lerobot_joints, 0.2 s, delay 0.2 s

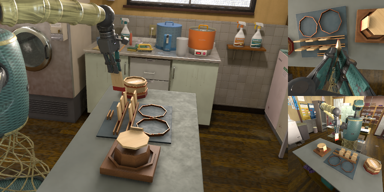R joints 164 49 34 119 -55 -69 88, 606 -265 341, 20 9 -98, -65 -73 -20, 8. Torso joints 539. Camera 428 -1408 724, 25 88 -40, 97 -25 4
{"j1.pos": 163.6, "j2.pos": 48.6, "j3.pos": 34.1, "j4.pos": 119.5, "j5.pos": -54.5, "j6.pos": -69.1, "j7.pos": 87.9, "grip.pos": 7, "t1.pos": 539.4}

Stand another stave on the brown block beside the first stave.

{"j1.pos": 154.1, "j2.pos": 59.0, "j3.pos": 44.8, "j4.pos": 118.6, "j5.pos": -61.9, "j6.pos": -79.5, "j7.pos": 71.6, "grip.pos": 0, "t1.pos": 540.3}
